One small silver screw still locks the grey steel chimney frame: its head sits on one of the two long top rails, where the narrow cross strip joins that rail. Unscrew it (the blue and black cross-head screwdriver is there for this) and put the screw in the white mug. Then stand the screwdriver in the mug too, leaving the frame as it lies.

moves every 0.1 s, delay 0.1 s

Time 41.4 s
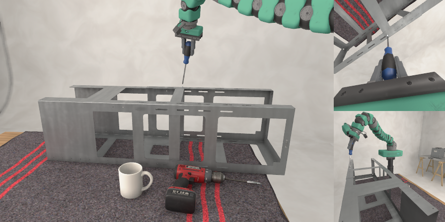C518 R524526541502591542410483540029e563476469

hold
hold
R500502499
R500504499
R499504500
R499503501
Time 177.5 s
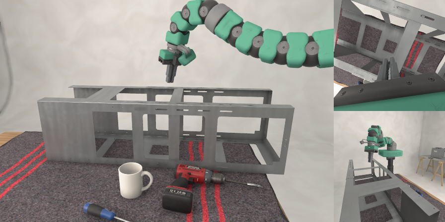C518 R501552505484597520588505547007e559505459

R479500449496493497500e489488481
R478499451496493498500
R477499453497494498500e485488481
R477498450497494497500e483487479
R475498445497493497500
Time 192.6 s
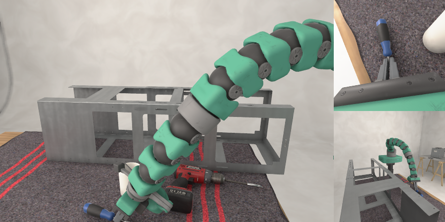C518 R464632398451585519535500594005e534529384

R500471499500500502500e488468477
R502463499500500504500
R505455496499500509500
R505449495497500515500
R507444494495502520500
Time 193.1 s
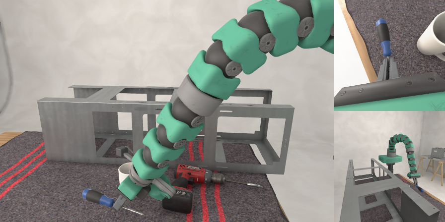C518 R465618397445582517535504594005e532513373

R508442497491505522500
R507444501486510522500
R504456505480515518500
R501469507476519514500
R500477509474520511500
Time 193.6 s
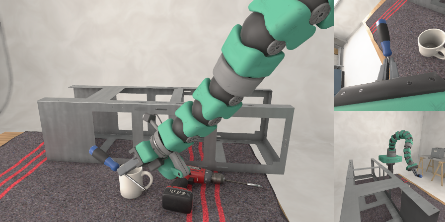C518 R469590396421560512541537583005e544501362

R500478509474520511500e498479529
R500479510474519510500
R500480510474520509500
R501480511474520509500
R501483511473519509500
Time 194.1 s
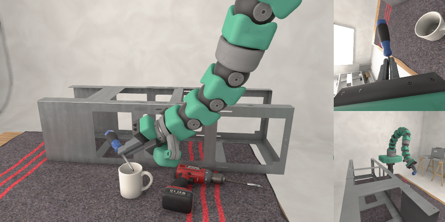C518 R469579402416552515553577535005e544490375

R501486514473519509500
R500489515473519509500
R501492516473519509500e511499540
R502494517473518508500e513503541
R502494516473518508500e515505538
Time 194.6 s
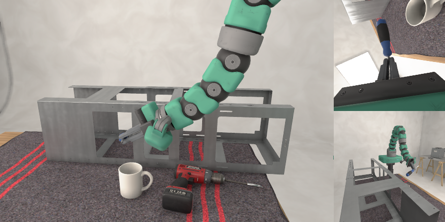C518 R469573409415548521542587473005e548485394

R502494516473518508500e516508536
R502495517473518508500
R502496517473518508500
R502497517474517508500
R502498517475517508500
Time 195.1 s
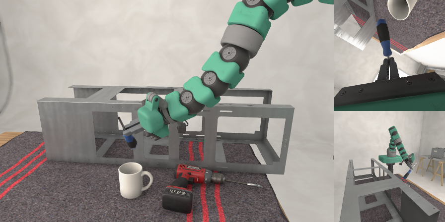C518 R470571419416548525513562423005e557489413

R502499518476517508500
R502500518478517508500
R502502518478516509500e508512512
R502503516479515508500
R502502514482513507500
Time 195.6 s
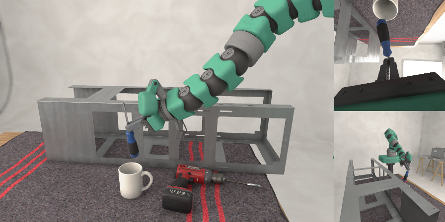C518 R471572428417548529479521405005e564496423

R501500509488510505500
R501499505
R501499502499501501500
Re491490497
R500498500500500500500
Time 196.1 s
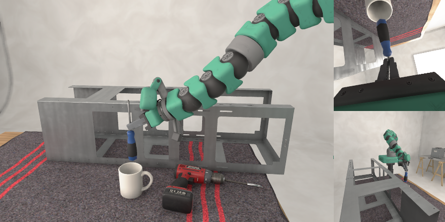C518 R471573433418548531465500407005e567501426

hold
R501498500
R501502499
R501510500
R501518500
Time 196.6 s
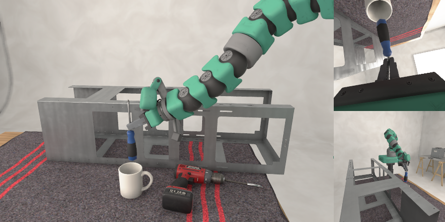C518 R471573433418548531465500407005e564498424

R501524500
R500526500e487517498
R501526500e485516497
R501528500
R501527500e486518498
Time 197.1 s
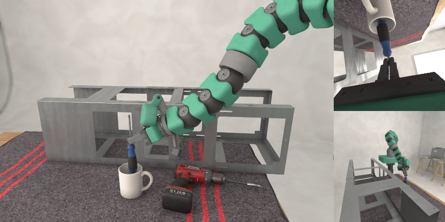C518 R471586433418548531465500406005e560507424

R501524499
R501521499
R501514501
R501509500
R501507499
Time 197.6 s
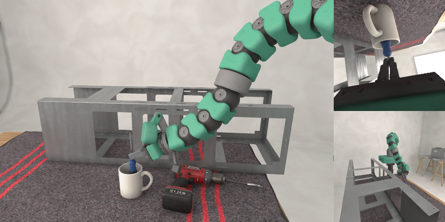C518 R471599433418548531465500406005e555516423

R501506499
R501506499
R501505499
R501504500
hold
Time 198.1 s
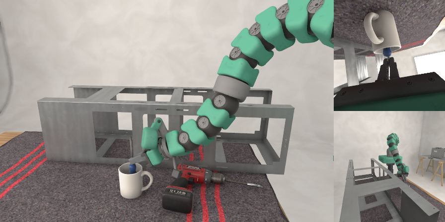C518 R471603433418548531465500406005e554520422

R501500500
hold
hold
R500501500500500499511
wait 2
R501499499500500500500
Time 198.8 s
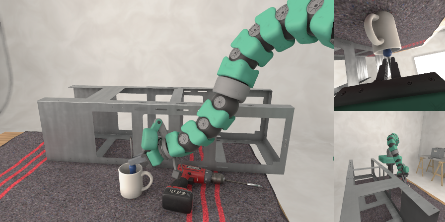C518 R471604433418548531465500406016e553520422

R501498499500500500518
hold
hold
hold
R504497499500500500503
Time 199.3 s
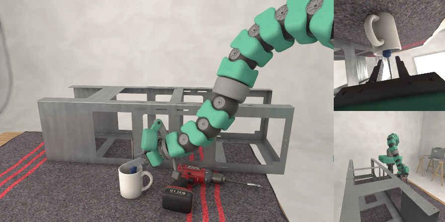C518 R471604433418548531465500406034e553520422

R510495496
R517493493500500500505
R521491492
R523486493500500501505
R525479491
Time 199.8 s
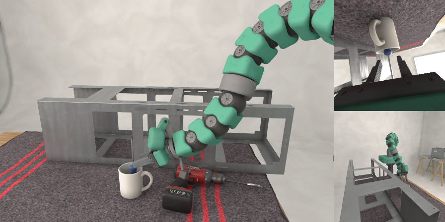C518 R477602430418548531465501406042e558518425

R525471491500500500506
R523463492500500500500
R522460492499500500505e526468504
R520458493
R517465493
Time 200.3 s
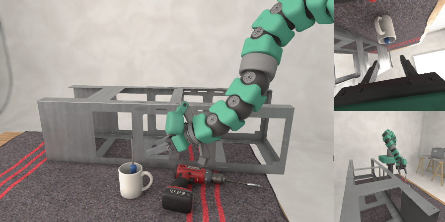C518 R490586425418548532464500407058e570506428

R510477497
R505489498
R503492498e493484488
R504492498500500500503e481472474
R503493500e480474471
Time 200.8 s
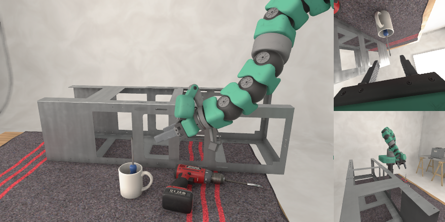C518 R496576423418548531464500407058e575494426

R502495502e488486482
hold
hold
hold
hold
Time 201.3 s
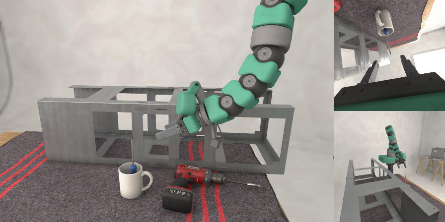C518 R497574423418548531464500407061e570487418

hold
hold
hold
hold
hold
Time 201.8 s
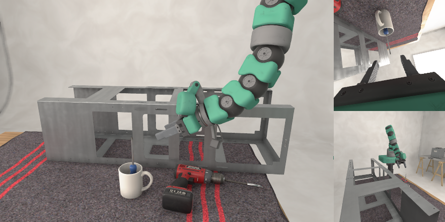C518 R497574423418548531464500407061e570487418

hold
hold
hold
hold
hold
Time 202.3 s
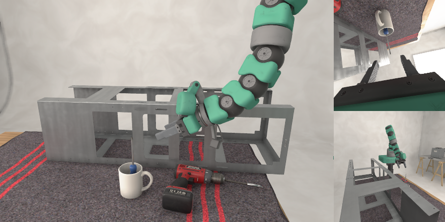C518 R497574423418548531464500407061e570487418

done
